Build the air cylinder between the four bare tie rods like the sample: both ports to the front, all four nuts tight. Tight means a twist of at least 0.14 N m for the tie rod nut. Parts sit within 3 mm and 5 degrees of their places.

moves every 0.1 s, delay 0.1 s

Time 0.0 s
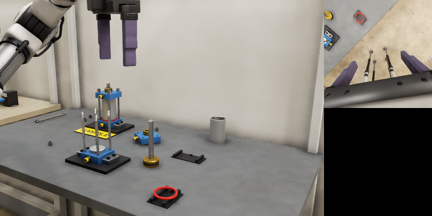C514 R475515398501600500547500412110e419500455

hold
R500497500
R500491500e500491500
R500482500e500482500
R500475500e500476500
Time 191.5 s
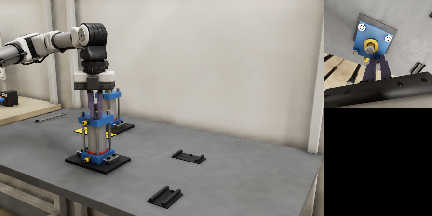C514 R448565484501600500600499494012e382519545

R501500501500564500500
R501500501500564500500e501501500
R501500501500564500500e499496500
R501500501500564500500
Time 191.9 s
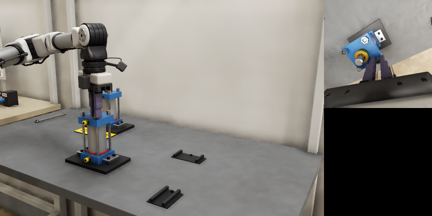C514 R448565484500600500557500418012e382520545

R501500501500560499500
R501500501500539499500
R501500501500516500500
hold
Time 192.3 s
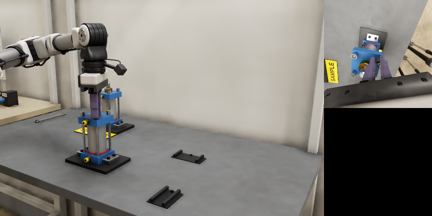C514 R448565484500600500484500401012e382522545

hold
R500500500500500500500
hold
hold
hold
R500500500500500500515
R500500500500500500506
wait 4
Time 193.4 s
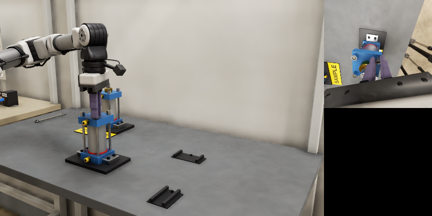C514 R448565484500600500480500402012e383522545

hold
hold
R500500500500498500500
R500500500500480500500
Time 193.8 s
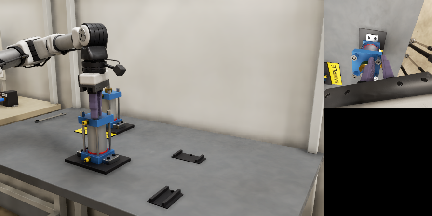C514 R448565484500600500481500402018e383522545

R500500501501457499500
R500500501501442500500
R500500500500438500500
R500500500500438500500
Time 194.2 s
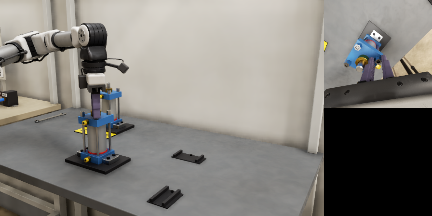C514 R448565484500600500539500408018e381518545

R500500500500438500500
R500500499500438500500
R500500500500437499500
R500500500500437499500
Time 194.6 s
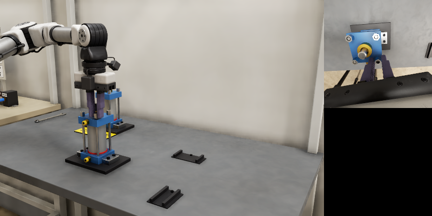C514 R448565484500600500596500471018e380510543

R500500500500438500500
R500500500500438500500e498489497
R500500500500438500500e499497499
R500500500500438500500e499498500
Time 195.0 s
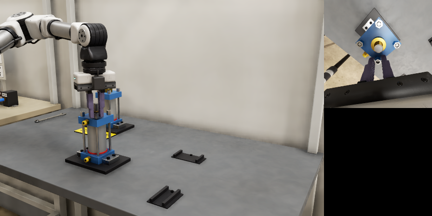C514 R448565484500600500584500555018e378502541

R500500500500438500500e500500500
R500499500500437500500e499496499
R500500500500437500500e500503501
R500500500500438500500e499498499
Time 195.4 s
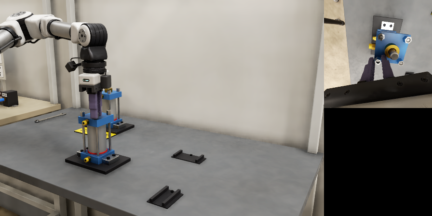C514 R448565484500600500511500599018e378502541

R500501500500438500500e501505501
R500500500501438500500e501498499
R500500500501438500500e501502501
R500500500501438500500e500497499
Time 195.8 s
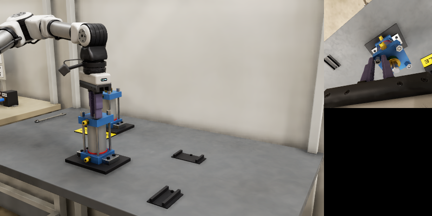C514 R448565484500600500432500573018e378502541

R500500500500437500500e500503501
R500500500500437500500e500500500
R500500500500439500482
R500500500500457500500
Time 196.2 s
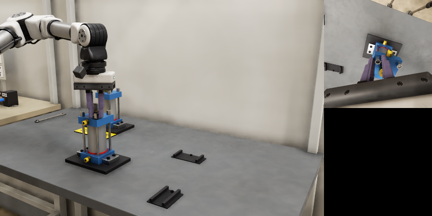C514 R448565484500600500400500494018e378502542

hold
R500500500500496500500
hold
hold
R500500500500525500500e503513504
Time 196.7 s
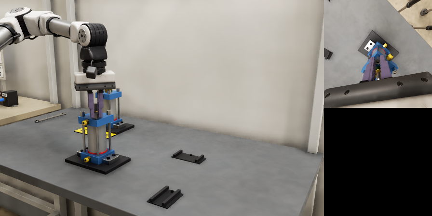C514 R448565484500600500406500467012e377498540

R500500500500549500500
R500500500500561500500
R500500500500562500500
R500500500500562500500e505525506
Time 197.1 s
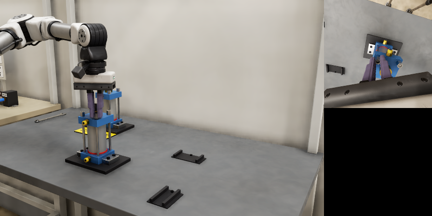C514 R448565484500600500402500520012e378505542

R500500500500562500500
R500500500500562500500
R499500500500563500500
R499500500500563500500
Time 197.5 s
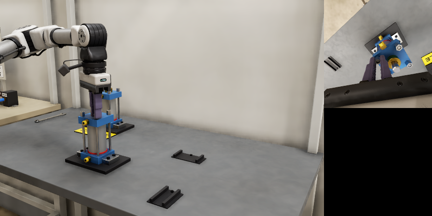C514 R448565484501600500452500588012e380514544

R499500500500562501500e506521502
R499500500500562501500e502507501
R499500500500562501500e500499500
R499500501500562500500
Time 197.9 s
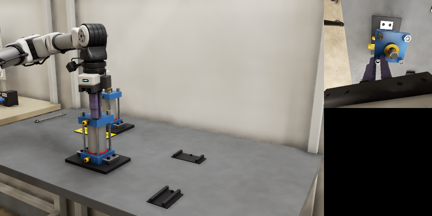C514 R448565484501600500537500593012e382520545

R499500501500563501500e499497500
R499500501500563501500e499496500
R500500501500562500500
R500500501500562500500e500500500
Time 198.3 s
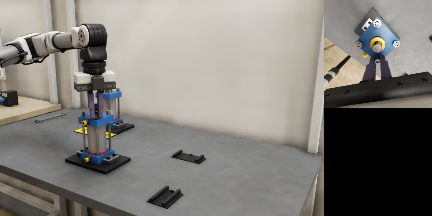C514 R448565484501600500595499531012e382519545

R500500501500562500500e500496499
R500500501500562500500
R500500501500562500500e498496500
R500500501500562500500
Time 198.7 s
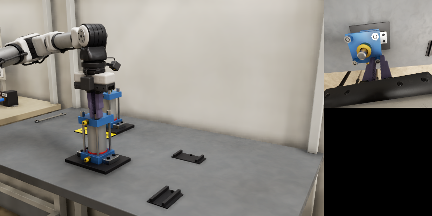C514 R448565484501600500585499448012e382520545

R500500501500562500500
R500500501500563500500e499498500
R500500501500559500500e499493499
R500500501501538500500
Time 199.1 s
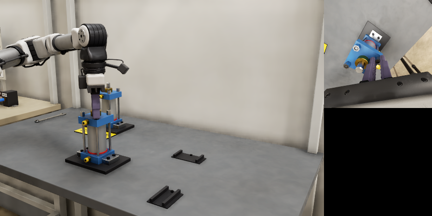C514 R448565484500600499515499401012e382521545

hold
R500500500500503500500
hold
hold
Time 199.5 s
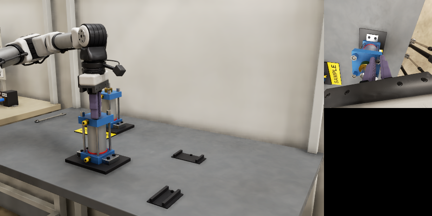C514 R448565484500600500481500402012e382520545

hold
R500500500500499500514
R500500500500499500506
R500500500500500500500
hold
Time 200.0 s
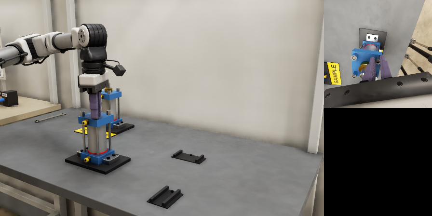C514 R448565484500600500481500402012e382520545

hold
hold
R500500500500487500500
R500500500500464500500
R500500501500445500500
